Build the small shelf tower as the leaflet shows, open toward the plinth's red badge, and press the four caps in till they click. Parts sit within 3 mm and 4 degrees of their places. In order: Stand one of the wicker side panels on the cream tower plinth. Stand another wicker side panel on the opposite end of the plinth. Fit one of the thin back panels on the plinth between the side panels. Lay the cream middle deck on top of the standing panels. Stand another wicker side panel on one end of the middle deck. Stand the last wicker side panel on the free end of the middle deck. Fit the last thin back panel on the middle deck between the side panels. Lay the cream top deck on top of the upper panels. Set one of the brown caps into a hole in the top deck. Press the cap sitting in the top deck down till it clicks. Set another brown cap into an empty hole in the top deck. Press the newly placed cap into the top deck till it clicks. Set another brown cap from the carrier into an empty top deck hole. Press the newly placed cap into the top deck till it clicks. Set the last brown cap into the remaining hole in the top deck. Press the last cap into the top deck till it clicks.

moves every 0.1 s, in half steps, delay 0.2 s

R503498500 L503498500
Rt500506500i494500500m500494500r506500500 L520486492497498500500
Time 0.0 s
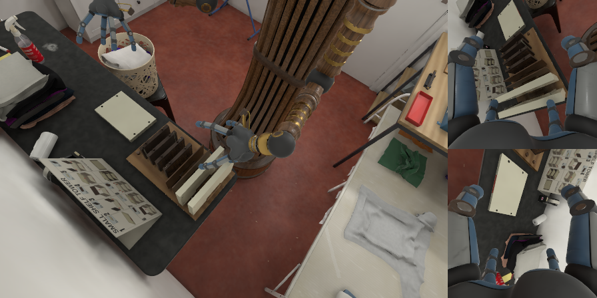C564 R389683463490578438416460463196t500390679i609500679m500609679r391500679e497654515 L513690347436570533546500589195t500610679i610500679m500390679r390500679e616660409

Rt500512500i489500500m500489500r511500500 L545468481493494500500
R504496501t500511500i489500500m500489500r511500500 L571452472488488499500
Rt500508500i489500500m500489500r511500500 L591442464484486499500
Rt500505500i489500500m500489500r511500500 L603440457481484499500
Rt500505500i489500500m500489500r511500500 L606444457481484499500
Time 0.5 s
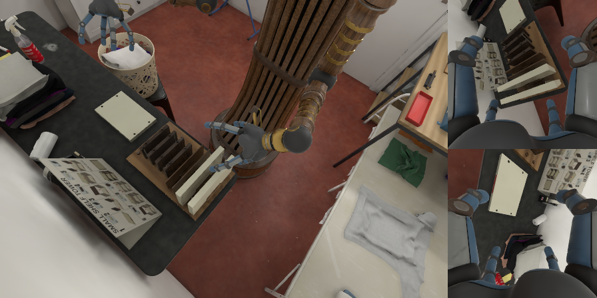C564 R389683463490578438416460463178t500401679i599500679m500599679r401500679e497654515 L522684343435571526542504591195t500610679i610500679m500390679r390500679e619660412

Rt500506500i489500500m500489500r511500500 L607450455481484499500
Rt500507500i489500500m500489500r511500500 L609456452481484499500
Rt500508500i489500500m500489500r511500500 L611462453481482499500
Rt500508500i489500500m500489500r511500500 L612466452481482499500
Rt500509500i489500500m500489500r511500500 L615472451480482498500
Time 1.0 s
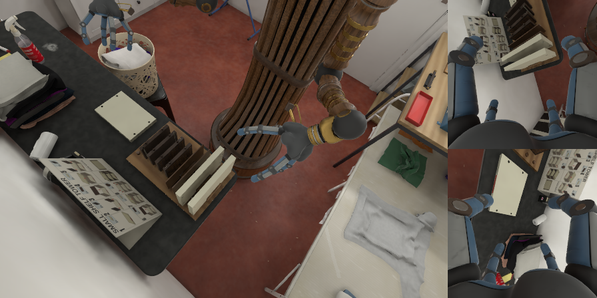C564 R389683463490578438416460463149t500412679i580500679m500580679r420500679e497654515 L553668329434575500526523594195t500610679i610500679m500390679r390500679e627660419

Rt500509500i489500500m500489500r511500500 L615480451480482498500
Rt500509500i488500500m500488500r512500500 L615486451480482498500
Rt500509500i488500500m500488500r512500500 L616490449480480498500
Rt500510500i488500500m500488500r512500500 L616496449480480498500
Rt500512500i487500500m500487500r513500500 L616500449478480497500
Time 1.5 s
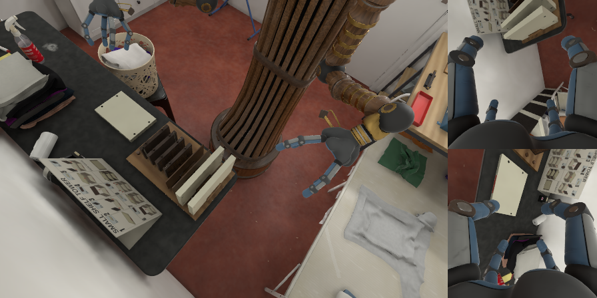C564 R389683463490577438416460463117t500427679i563500679m500563679r437500679e497654515 L584662314437573474510541591195t500610679i610500679m500390679r390500679e630659424

Rt500512500i487500500m500487500r513500500 L616502449478480497500
Rt500513500i487500500m500487500r513500500 L616502449480480498500
Rt500513499i487500499m500487499r513500499 L615502451478480500500
Rt500513499i487500499m500487499r513500499 L613502450477480498500
Rt500513500i488500500m500488500r512500500 L604502456480482498500
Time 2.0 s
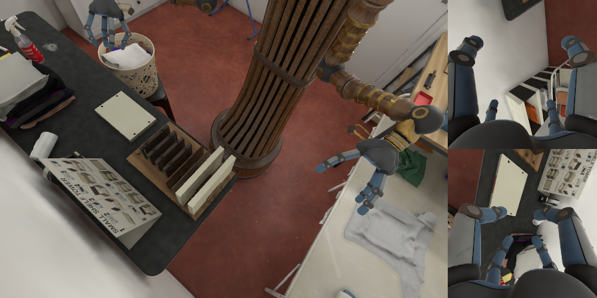C564 R389683463490578438416460463079t500445679i544500679m500544679r456500679e497654515 L616662299445567450496557582195t500610679i610500679m500390679r390500679e630659425

Rt500512500i495500500m500495500r505500500 L587502463484484499500
Rt500512500i495500500m500495500r505500500 L564500472488488499500
Rt500502499i495500498m500495498r505500498 L543500481492490497500
Rt500507497i484500494m500484494r516500494 L525502488
Rt500504500i499500500m500499500r501500500 L513500495497496500500
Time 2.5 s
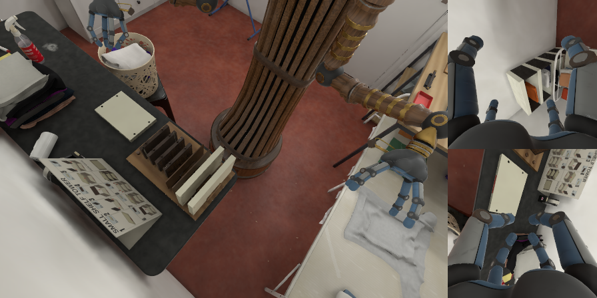C564 R390683463490578438416460463047t500465679i531500679m500531679r469500679e497654515 L639662288452558434486569571195t500610679i610500679m500390679r390500679e628660420

Rt500502501i504500502m500504502r496500502 L507498497497498500500
Rt500501502 L504500501
Rt500504498i494500497m500494497r506500497
Rt500511494i482500491m500482491r518500491
Rt500500501i502500501m500502501r498500501
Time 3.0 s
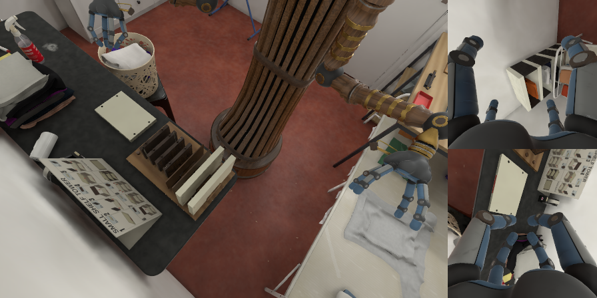C564 R389683463490578438416460463041t500469679i529500678m500529678r471500678e497654515 L642662287454557432485571569195t500610679i610500679m500390679r390500679e628660419

hold
hold
R503496502 L503500502
hold
R503498502
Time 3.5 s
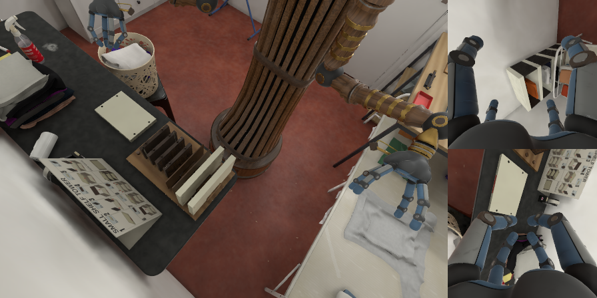C564 R389683463490578438416460463039t500470679i529500679m500529679r471500679e497654515 L642662287454557432485571569195t500610679i610500679m500390679r390500679e628660420

hold
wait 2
R501498498
R499494494502498504500
R496490488504494505500
R495486479507492507500
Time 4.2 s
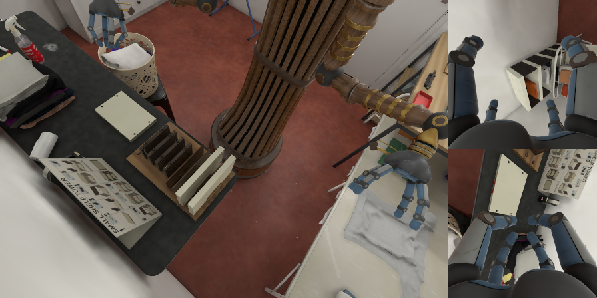C564 R390683463490578438416460463040t500470679i530500679m500530679r470500679e497654515 L642662287454557432485571569195t500610679i610500679m500390679r390500679e628660420

R492484473509490509500
R490480466510488510500e476490510
R490476459512486514500e472488512
R489472453513484516500e470486508 L503498502
R492470445515482518500e465484505
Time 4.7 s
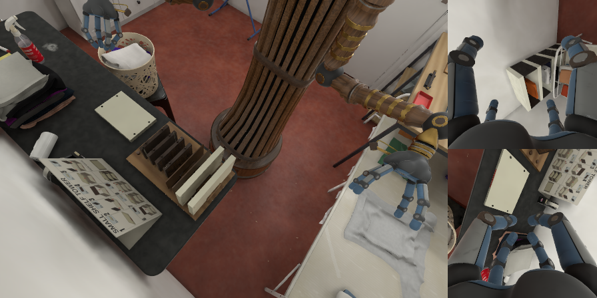C564 R387679456489582443424457452040t500470679i530500679m500530679r470500679e493652516 L642662287454557432485571569195t500610679i610500679m500390679r390500679e628660420

R494468439517478521500e462482505
R495466431517476524500e458480505
R498464426517474524500e453476504
R505462420518472527500e452474503
R510462416518472530500e451472500
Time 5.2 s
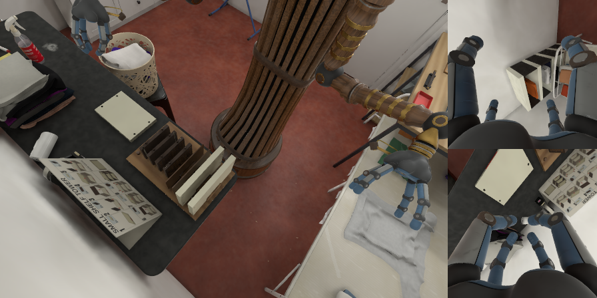C564 R384671439484587454444454431040t500470679i530500679m500530679r470500679e482647518 L642662287454557432485571569195t500610679i610500679m500390679r390500679e628659420

R518464412518470530500e448470498
R524464410519466533500e446466497
R533466408518464534500e446464494
R541468407518464534500e445460491
R550472408518462534500e444458485
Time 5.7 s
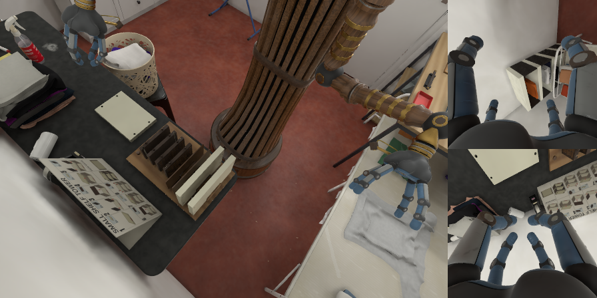C564 R387662415470589464482458411040t500470679i530500679m500530679r470500679e468639518 L642662287454557432485571569195t500610679i610500679m500390679r390500679e628660420

R558474411518460534500e445456484
R564480415515460535500e447454482
R571486420513458534500e448450480
R577490429513458534500e449450479
R581494437514458532500e450448474
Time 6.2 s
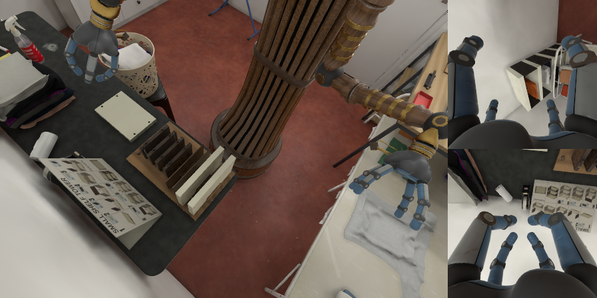C564 R401655390454582465528476407040t500470679i530500679m500530679r470500679e452627514 L642662287454557432485571569195t500610679i610500679m500390679r390500679e628660420

R583500444514456532500e453446472
R584506454513456531500e456444472
R584510464512458528500e459444471
R584514474513458526500e461444468
R581516481512460525500e464444468
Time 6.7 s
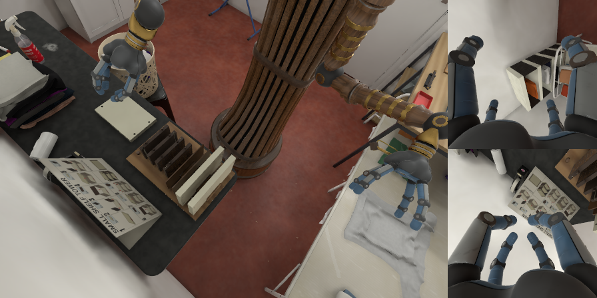C564 R423655373446571455566503425040t500470679i530500679m500530679r470500679e439612507 L642662287454557432485571569195t500610679i610500679m500390679r390500679e628660420

R577520491513460524500e469444468
R572520499512462521500e472444470
R566522507511464520500e475446470
R560522512512466518500e477448470
R552520517513468516500e479448471
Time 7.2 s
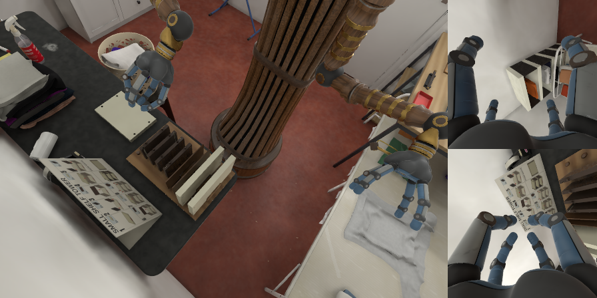C564 R444660369449565444585529456040t500470679i530500679m500530679r470500679e430597498 L642662287454557432485571569195t500610679i610500679m500390679r390500679e628659420

R547520520511470515500e482452473
R543520523508474513500e487458474
R536518522509476511500e490462476
R531516522509478511500e489462478
R524514522509482509500e491464479
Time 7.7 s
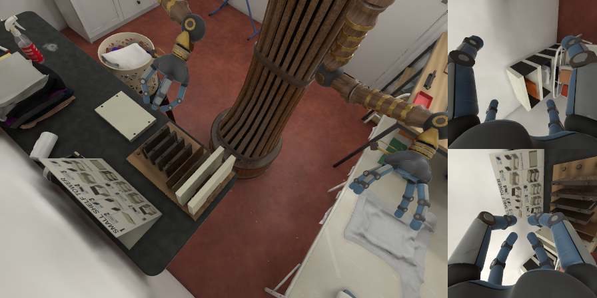C564 R457666373456563436587546484040t500470679i530500679m500530679r470500679e425584491 L642662287454557432485571569195t500610679i610500679m500390679r390500679e628660420

R519510521507484507500e493468483
R516508519505486506500e495474487
R511506515504490505500e495480489
R509504511503494502500e497486490
R506502509502496501500e499490494
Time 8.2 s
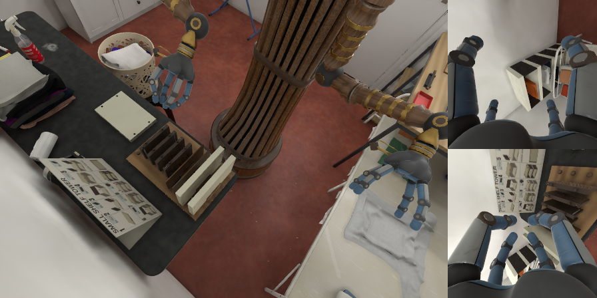C564 R463670378461564434585553501040t500470679i530500679m500530679r470500679e423576486 L642662287454557432485571569195t500610679i610500679m500390679r390500679e628660420

Re500494497
hold
hold
R502498501
hold
B499502494
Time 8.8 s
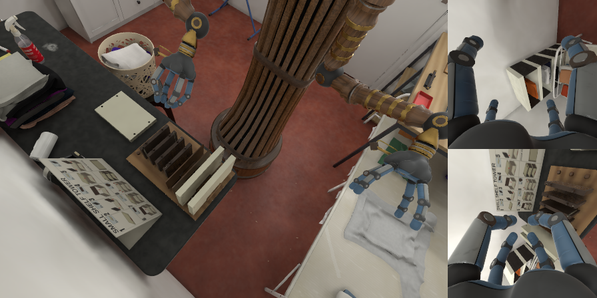C564 R464670379462564433584554504040t500470679i530500679m500530679r470500679e422574485 L642662287454557432485571569195t500610679i610500679m500390679r390500679e628660420

B498508479
B497515462
B496519453
B496519454
B497514465
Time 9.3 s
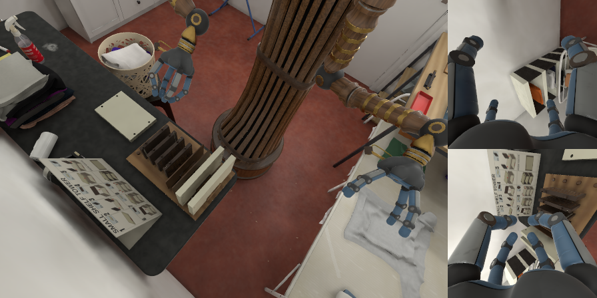C564 R461671388457564437584554497040t500470679i530500679m500530679r470500679e426574493 L630661281449557436491571570195t500610679i610500679m500390679r390500679e628660416

B498506483
hold
hold
L497496505
hold
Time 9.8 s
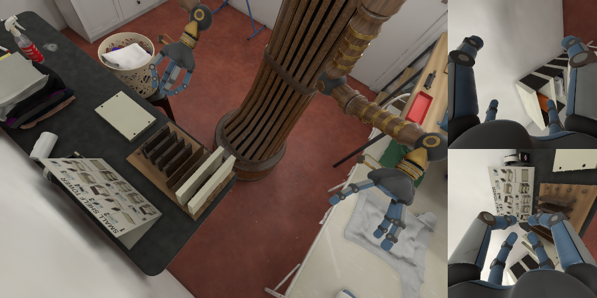C564 R459670395452564440584554490040t500470679i530500679m500530679r470500679e435574506 L620662275444557440497570571195t500610679i610500679m500390679r390500679e627660409

hold
hold
hold
hold
hold
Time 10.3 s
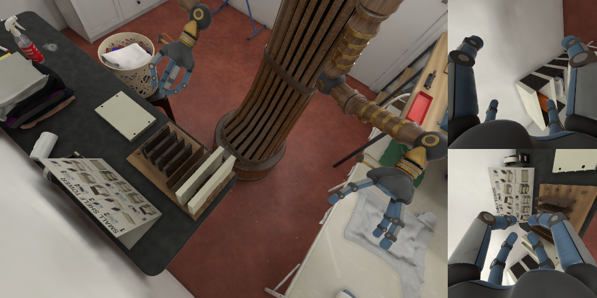C564 R459670396452564440584554490040t500470679i530500679m500530679r470500679e435574507 L619662275444557440497571571195t500610679i610500679m500390679r390500679e627660409

hold
R501504503 L501504503
R502514501e500516500 L504516502e500516500
R504528502e498530499 L504528502e499534497
R502538501e498540499 L502538501e499542497
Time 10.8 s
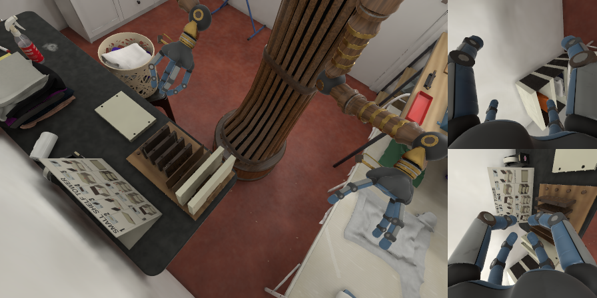C564 R459671396452564440584554490040t500470679i530500679m500530679r470500679e435574506 L619663276444557440497571571195t500610679i610500679m500390679r390500679e627660409

R499546502e501546498 L499546502e501540503
R501550503e503548499 L499550502e502540505
R503544504e501544498 L501544503e499540502
R504538502e500540500 L504538502e498540499
R502534501e500538500 L504536502e499540497
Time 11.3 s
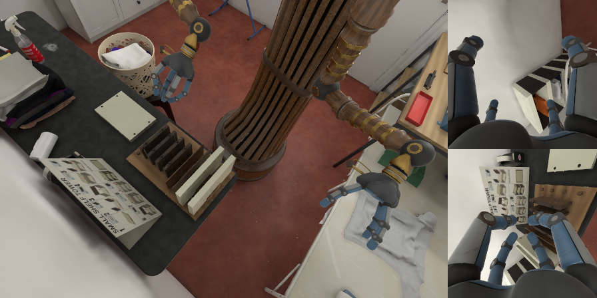C564 R459684396452564441584554490040t500470679i530500679m500530679r470500679e435585506 L619675275444557440497571571195t500610679i610500679m500390679r390500679e627670410

R502536501e498538499 L501536503e499540497
R501538503e499538497 L501538503e499540497
R501540503e500540500 L502540501e499540497
R501538503e500540500 L502538501e499540497
R502538501e501540498 L502538501e501540498
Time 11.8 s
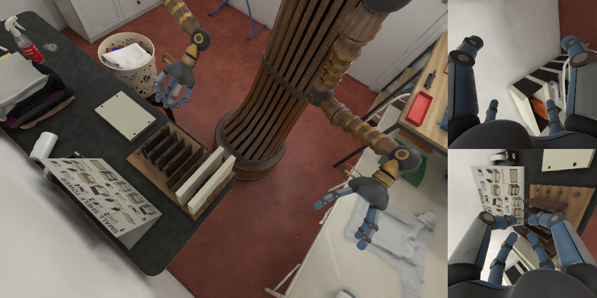C564 R459695396452564441584554490040t500470679i530500679m500530679r470500679e435596506 L619686276444557440497570571195t500610679i610500679m500390679r390500679e627681410

R502538501e499538497 L501538503e500540500
R502538501e499538497 L501538503e498540499
R501538503e500538500 L502538501e499540497
R501532503e500536500 L502532501e498540495
R501522503e497528501 L501522503e497538492
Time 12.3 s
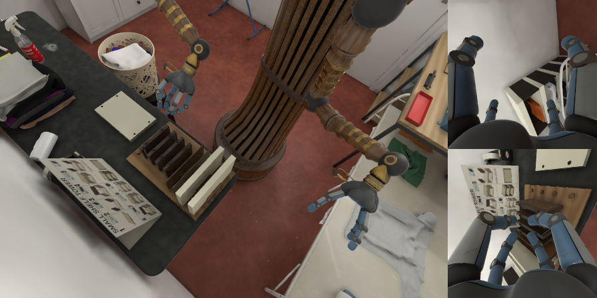C564 R459706396452564440584554490040t500470679i530500679m500530679r470500679e435607506 L619697276444557440497571571195t500610679i610500679m500390679r390500679e627692410

R502510501 L501510503e496522494
Le497506496
L502498501
R501500503
hold
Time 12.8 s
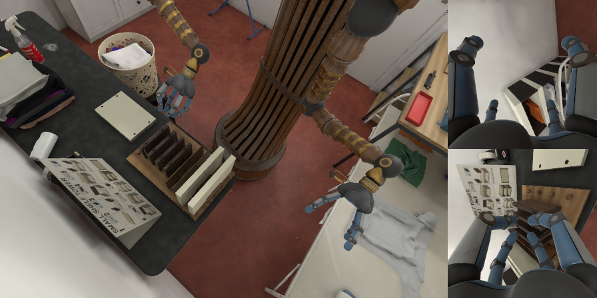C564 R459710396452564440584554490040t500470679i530500679m500530679r470500679e435613506 L619701276444557440497571571195t500610679i610500679m500390679r390500679e627699409

R501502503
R505520504497500501500
R509544509496500505500
R508566511493500505500
R506580510493500505500
R503576504493498505500
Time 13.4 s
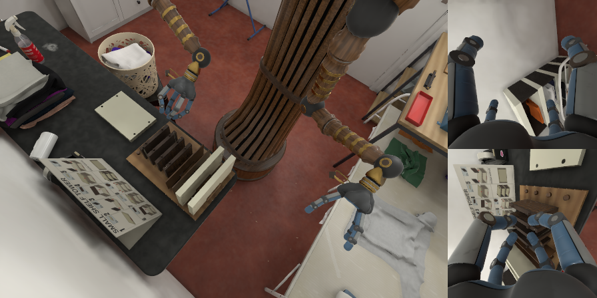C564 R460716397450562439582555489040t500470679i530500679m500530679r470500679e436618507 L619701276444557440497570571195t500610679i610500679m500390679r390500679e627699409

R497562496
R495544493499500502500
R495526493499500502500
R496514494
R497506496
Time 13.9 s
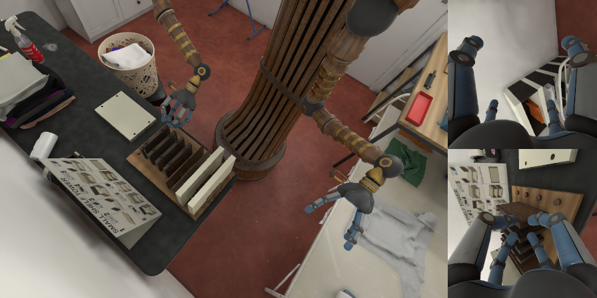C564 R459733396449558437581558487040t500470679i530500679m500530679r470500679e441633507 L619701276444557440497571571195t500610679i610500679m500390679r390500679e627699409

hold
hold
hold
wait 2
R493506492e499498488
R486514482e501502480
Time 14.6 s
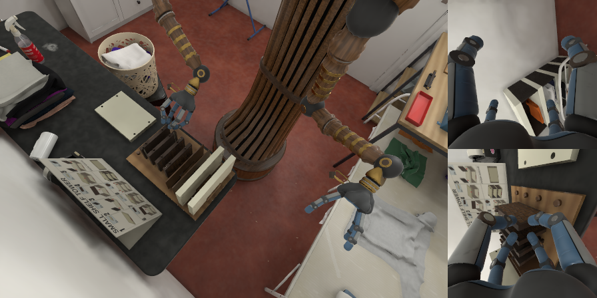C564 R458735395449557436580558487040t500470679i530500679m500530679r470500679e442634506 L619701276444557440497571571195t500610679i610500679m500390679r390500679e627699409

R484516481e502504483
R489512486e503506490
R492510489e504510500
R495508493e509518509
R495504496e510520516
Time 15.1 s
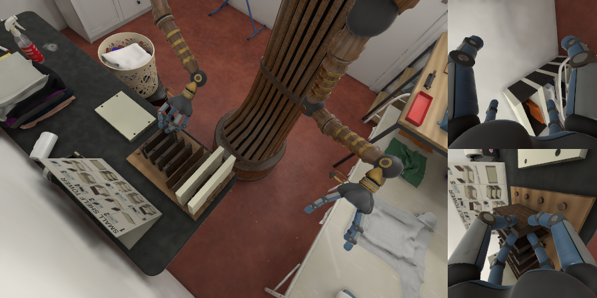C564 R455738391449557436580558487040t500470679i530500679m500530679r470500679e442635503 L619701275444557440497570571195t500610679i610500679m500390679r390500679e627699409

R497502496e508516515
Re505510509
hold
hold
hold
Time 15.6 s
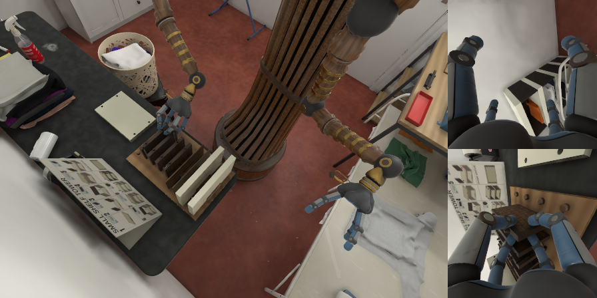C564 R454740389449557436580558487040t500470679i530500679m500530679r470500679e445639506 L619701276444557440497571571195t500610679i610500679m500390679r390500679e627699409

Rt500504500i497500500m500497500r503500500
Rt500506500i495500500m500495500r505500500
Rt500506500i495500500m500495500r505500500
Rt500506500i495500500m500495500r505500500
Rt500506500i495500500m500495500r505500500
Rt500501500i495500500m500494500r506500500
Rt500500499i494500500m500500499r500500499
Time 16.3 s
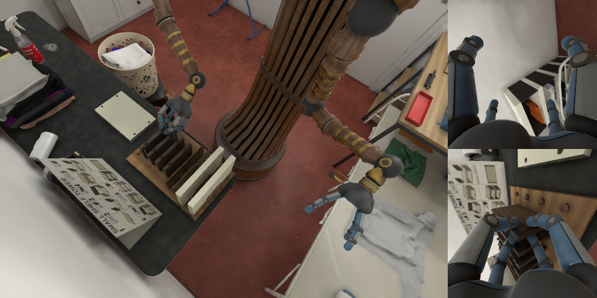C564 R454740389449557436580558487029t500477680i525500679m500525679r475500679e445640506 L619701276444557440497571571195t500610679i610500679m500390679r390500679e627699409

Rt500508496i491500496m500491495r509499495
Rt500516492i484501490m501483490r517499490
Rt500519490i478501485m501475486r524499486
Ri481502488m502477487
Ri484504490m504478487r523496487
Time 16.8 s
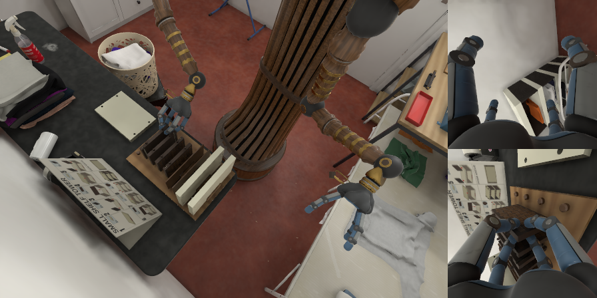C564 R454740389449557436580558487024t500479679i520499679m499523679r477501679e445640506 L619701276444557440497571571195t500610679i610500679m500390679r390500679e627699409

R501496503i485505491r522495488
R501486503m505479488r522494488
R499472506
R484460519i484506491r522492488
R463454536
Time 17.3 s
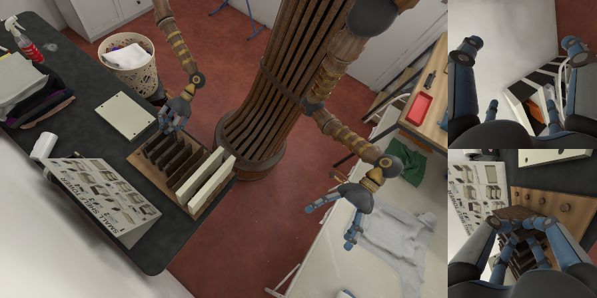C564 R454739389449557436580558487019t500482678i517497676m497520678r480503678e444639506 L619701275444557440497571571195t500610679i610500679m500390679r390500679e627699409

R437460557i485508491r522491487
R419472572
R411482579
R411484579e497442576
R413488580t499515492i485509491m505479488r522489487e501444572
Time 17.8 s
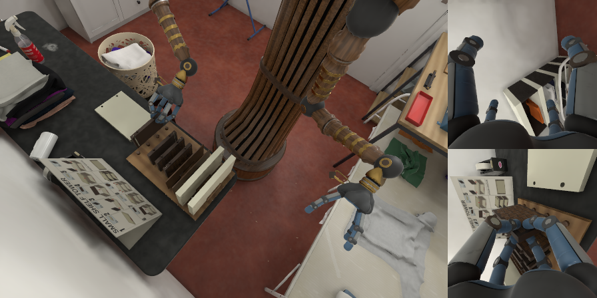C564 R441729401449558437581558487019t500482678i517497676m498520678r480503678e440626520 L619701276444557440497571571195t500610679i610500679m500390679r390500679e627699409

R413490580e508454571
R411492579
R413494580t499515491i485511491m506479487r522488486e534492592
R413496580e554522606
R412496582e549518588
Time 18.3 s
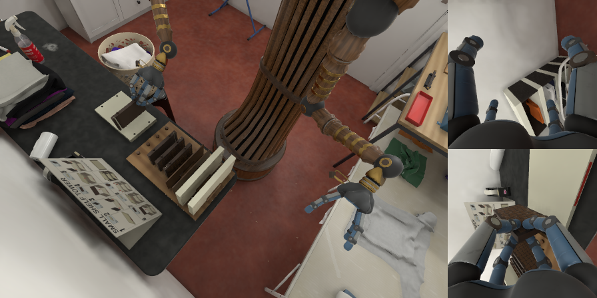C564 R416726423449558436581558487019t500482678i517498676m498520678r480503678e441612540 L619701276444557440497571571195t500610679i610500679m500390679r390500679e627699409

R413498580t499515491i485512491r522487486
R413502576t499515491
R422506571t499515491m507479487r522486486
R432510563t499515492i486513492m507479488
R453516546t498515492
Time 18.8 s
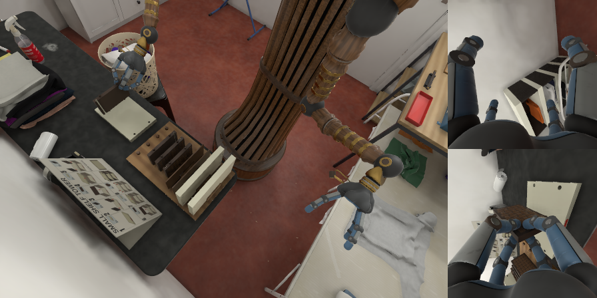C564 R392727445449558436581558488019t500482678i517498676m497520677r480503678e453615561 L619701276444557440497571571195t500610679i610500679m500390679r390500679e627699409

R470520530t498515491i486513491m508479488r522486486
R487520514t498515491
R498518504t498515491
R503510499t498515491
R503504499t498515491
